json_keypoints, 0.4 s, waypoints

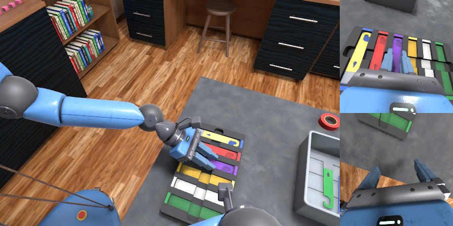R 468 -315 125, 0 0 -100, 96 -28 0, 94. L 601 -100 27, 55 -61 -57, -75 -67 0, 23. Camera 381 -310 616, 26 57 -78, 89 -45 -3
{"right": {"points": [467.4, -315.6, 244.5, 413.1, -299.2, 124.4, 522.4, -331.6, 124.7]}, "left": {"points": [535.7, -26.2, 95.1, 585.2, -114.3, 26.8, 617.5, -85.4, 26.8]}}

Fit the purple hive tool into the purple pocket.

{"right": {"points": [467.6, -315.6, 244.3, 413.3, -299.2, 124.2, 522.6, -331.6, 124.5]}, "left": {"points": [535.8, -26.1, 94.4, 581.5, -117.4, 26.1, 621.3, -81.9, 26.1]}}
